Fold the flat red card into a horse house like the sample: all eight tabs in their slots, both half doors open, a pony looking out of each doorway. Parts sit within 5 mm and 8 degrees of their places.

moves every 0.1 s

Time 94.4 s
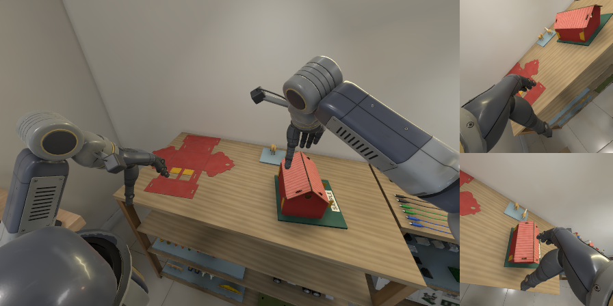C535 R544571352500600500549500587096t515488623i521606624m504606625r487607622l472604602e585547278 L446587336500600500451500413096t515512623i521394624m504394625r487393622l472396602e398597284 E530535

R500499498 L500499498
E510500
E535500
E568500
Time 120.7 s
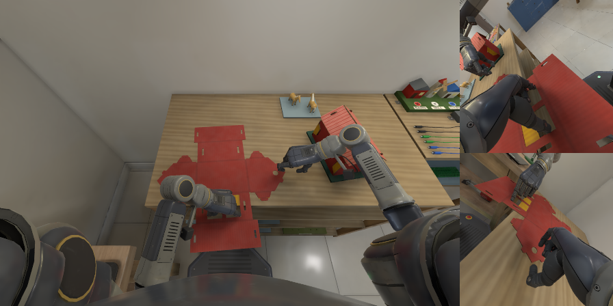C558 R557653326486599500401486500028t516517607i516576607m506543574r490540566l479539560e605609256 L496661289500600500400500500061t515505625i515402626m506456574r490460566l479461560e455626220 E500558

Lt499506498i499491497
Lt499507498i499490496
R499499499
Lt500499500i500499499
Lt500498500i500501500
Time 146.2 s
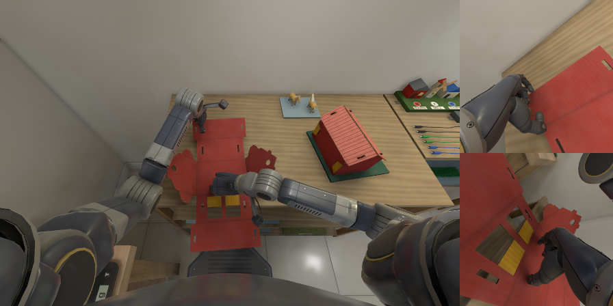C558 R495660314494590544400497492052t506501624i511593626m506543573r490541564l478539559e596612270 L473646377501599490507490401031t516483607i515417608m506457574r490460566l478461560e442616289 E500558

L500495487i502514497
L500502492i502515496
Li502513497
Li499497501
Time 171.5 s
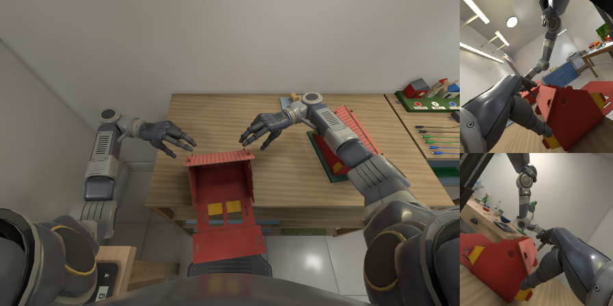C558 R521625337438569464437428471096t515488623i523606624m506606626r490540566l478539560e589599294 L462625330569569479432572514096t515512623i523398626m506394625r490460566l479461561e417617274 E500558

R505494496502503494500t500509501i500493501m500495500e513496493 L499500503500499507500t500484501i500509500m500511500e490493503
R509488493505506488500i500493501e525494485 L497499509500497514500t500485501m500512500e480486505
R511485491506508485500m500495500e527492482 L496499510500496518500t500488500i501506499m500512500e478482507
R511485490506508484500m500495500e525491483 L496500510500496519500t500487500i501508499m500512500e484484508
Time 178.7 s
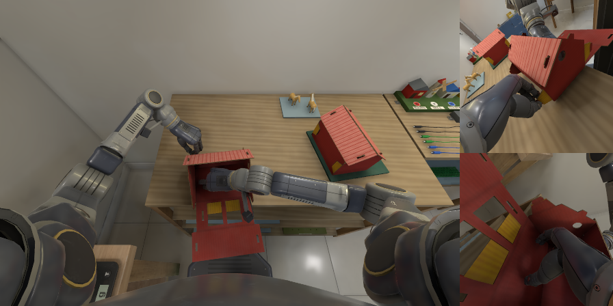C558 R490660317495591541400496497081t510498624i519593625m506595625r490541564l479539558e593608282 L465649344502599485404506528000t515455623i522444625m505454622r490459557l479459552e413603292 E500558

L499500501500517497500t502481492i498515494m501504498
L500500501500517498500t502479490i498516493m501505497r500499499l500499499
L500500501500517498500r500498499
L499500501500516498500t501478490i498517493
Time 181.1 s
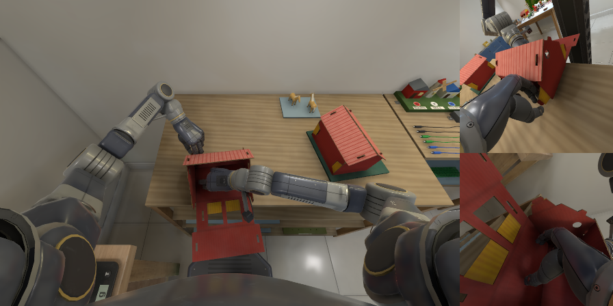C558 R490660317495591541400496497081t510498624i519593625m506595625r490541564l479539559e593608282 L465649344502599484420511559014t515467624i523437625m507440625r490460565l478461559e419597301 E500558

L501501501500487502500e491505491
L501501502500485503500r500500501
L501501503500484503500i500502500
L501501504500484502500i500504500
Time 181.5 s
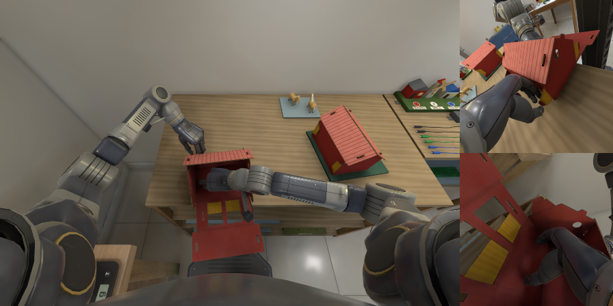C558 R490660317495591541400496497081t510498624i519593625m506595625r490541564l479539559e593608282 L466649345502599485409508540015t515467624i524435625m507440625r490460566l478461559e416601297 E500558

L501501506500485502500
L501501506499485502500
L500501507499486502500
L498501509500489502500
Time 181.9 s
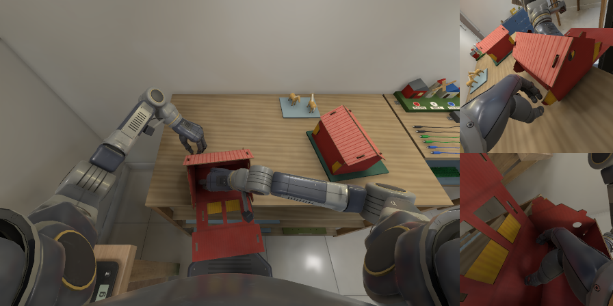C558 R490660317495591541400496497081t510498624i519593625m506595625r490541564l479539559e593608282 L467649347502599484402505519013t515467624i524439625m507440625r490460566l478461559e414603293 E500558

L496501509500493501500
L496501506500497500500
hold
hold
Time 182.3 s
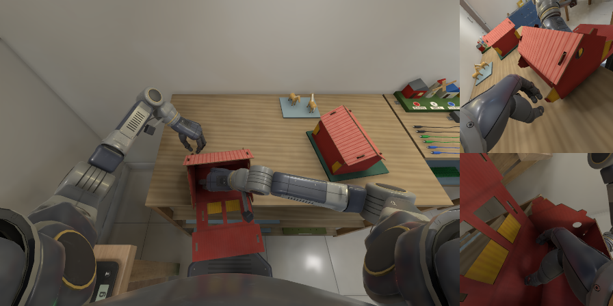C558 R490660317495591541400496497081t510498624i519593625m506595625r490541564l479539559e593608282 L466649349502599485401504512013t515467624i524439625m507440625r490460566l478461559e414603293 E500558

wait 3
L500502501
hold
hold
Lt500499500i499500500
Lt501490499i497511498
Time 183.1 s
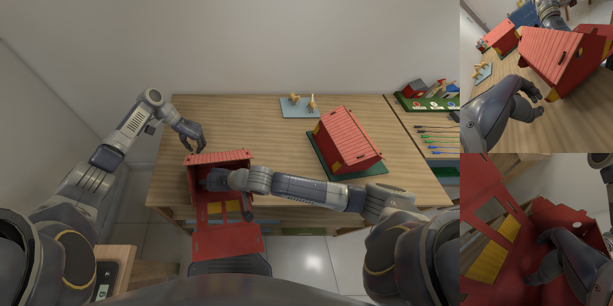C558 R490660317495591541400496497081t510498624i519593625m506595625r490541564l479539559e593608282 L466649349502599485401504512012t515466624i523439625m507440625r490460566l478461559e414603293 E500558

Lt501490499
hold
Li500503499
hold
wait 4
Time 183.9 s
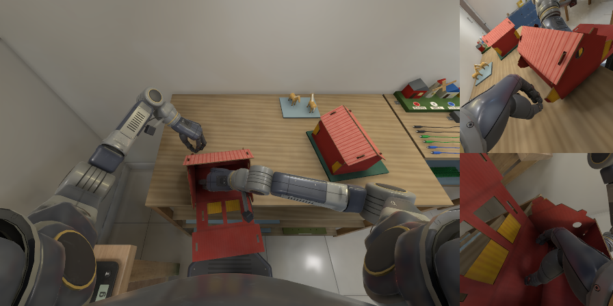C558 R490660317495591541400496497081t510498624i519593625m506595625r490541564l479539559e593608282 L466649349502599485401504512000t516459624i521448624m507440625r490460566l478461559e414603293 E500558

L495502501500494501500e493502494
L491502500500490501500
L490502497499492501500
L491501496
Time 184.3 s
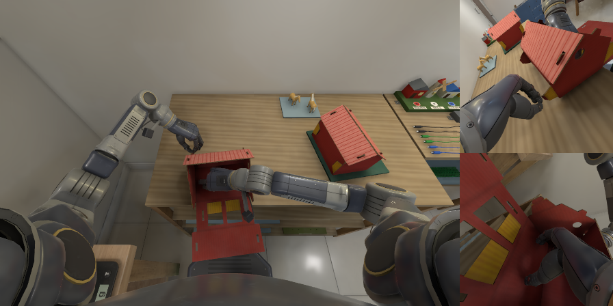C558 R490659317495591541400496497081t510498624i519593625m506595625r490541564l479539559e593608283 L463649348502599485400502501000t516459624i521448624m507440625r490460566l478461559e411605289 E500558

L493501495500502500500
L495501494500504499500
L499502495i499504498
L503502495499499500500i499506497
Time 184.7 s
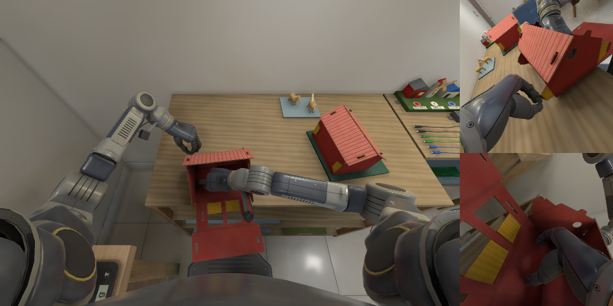C558 R490659316495591541400496497081t510498624i519593625m506595625r490541564l479539559e593608282 L462649346502599485400503504000t515459624i520449623m507440625r490460566l478461559e410605287 E500558

L505501495500498501500i500508496
L505501496500498501500i500509496
L506502497499497500500i500509496
L507502497499497500500
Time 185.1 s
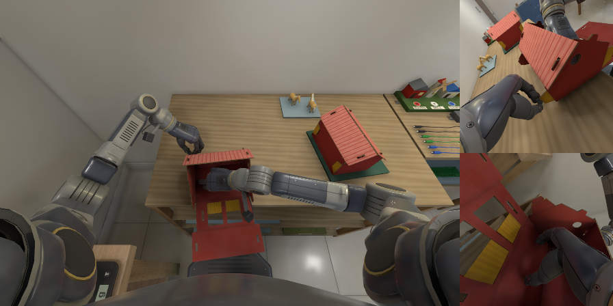C558 R490659316495591541400496497081t510498624i519593625m506595625r490541564l479539559e593607282 L465649345502599485400502499000t515462624i521452622m507440625r490460566l478461559e411607286 E500558

L508501497500496501500i500503499
L509501496500495501500i500499501
L510501496499494500500i500498501
L510501496499493501500i500497501
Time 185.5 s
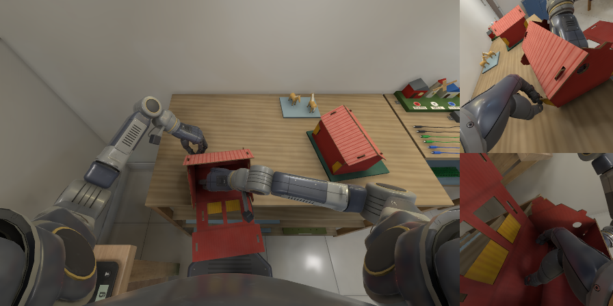C558 R490659317495591541400496497081t510498624i519593625m506595625r490541564l479539559e593607282 L468649344502599485400501491001t515461624i521451623m507440625r490460566l478461559e412609284 E500558

L510501498499492501500i499496501
L508502498499493501500
L505502499500503499500i499499500
L502501500500513498500t503495498i500502499
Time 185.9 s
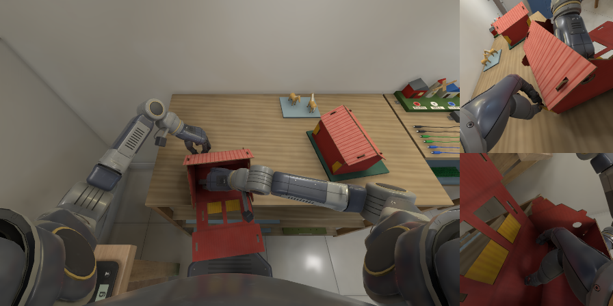C558 R490659317495591541400496497081t510498624i519593625m506595625r490541564l479539559e593607283 L471649343502599485401501490001t514460624i520448624m507440625r490460566l478461559e412610283 E500558

L500501500500517497500t505493498i501503499e501489515
L500501500500517497500t506491497
L500501501500510498500t507490496
L500500501500504499500t503496499
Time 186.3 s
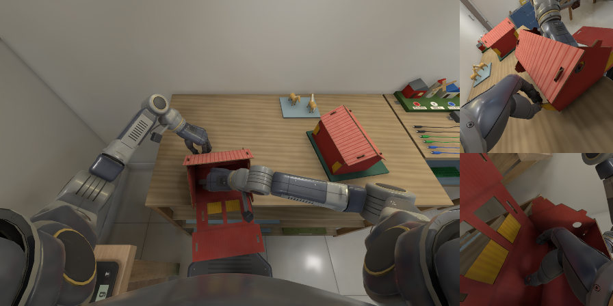C558 R490660317495591541400496497081t510498624i519593625m506595625r490541564l479539559e593608282 L471650343502599485400504509000t516457623i521447624m507440625r490460566l478461559e413607288 E500558

L497500500500506499500t501498500
L495501499500511499500t500499500
L492501499500511498500
L490501499500509498500t503498499
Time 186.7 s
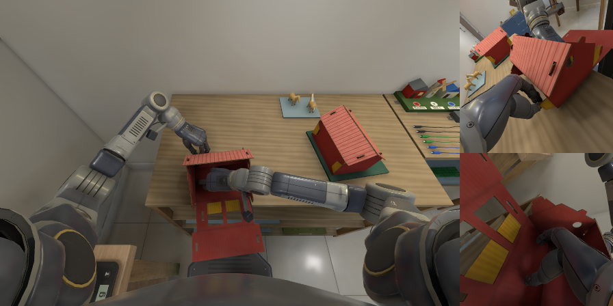C558 R490660317495591541400496497081t510498624i519593625m506595625r490541564l479539559e593608282 L469649343503599485403506523000t513457623i521448624m507440625r490460566l478461559e414605291 E500558

L490501498500507499500t506497499
L491501498500505500500t509497498
L492501498500504500500t511496498
L492501497499505499500t513496498
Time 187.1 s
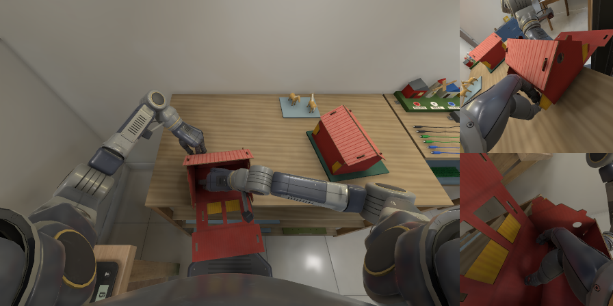C558 R490660316495591541400496497081t510498624i519593625m506595625r490541564l479539559e593608282 L466650342502599485405507531000t515458623i521448624m507440625r490460566l478461559e413604291 E500558

L492501495499506499500t513495499
L493501493500506500500t512494499
L498501492t510492499i499504499
L503501491t508491498i499506498
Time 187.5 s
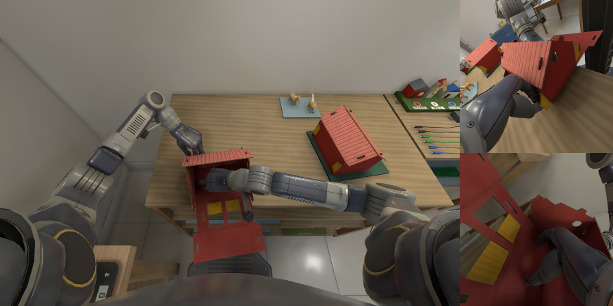C558 R490660316494591541400495496081t509499624i520594625m506595625r490541564l479539559e593607282 L465649340502599485407507537000t518459625i520449624m507440625r490460566l478461559e413603291 E500558

L504501493499498500500t506489496i500508496
L504501497499495501500t505486494
L505501499500494501500t504484492i500505497
L505501501501494501500t505482490i500504497
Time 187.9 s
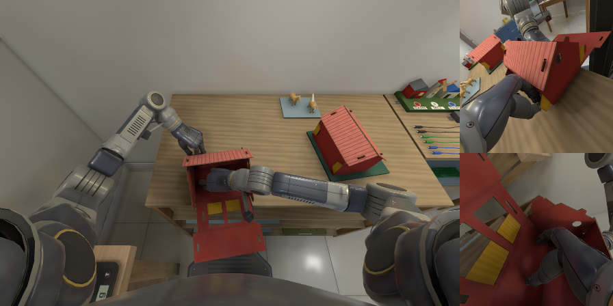C558 R490660316494591541400495496081t509499624i520594625m506595625r490541564l479539559e594607282 L466649341502599484405507530000t515457623i521449623m507440625r490460566l478461559e413604290 E500558

L505501502501494501500
L506501503500495501500t501501501i499503499
L507501504500496501500t501503503i498507498
L506501505500496501500t501504503i498507498
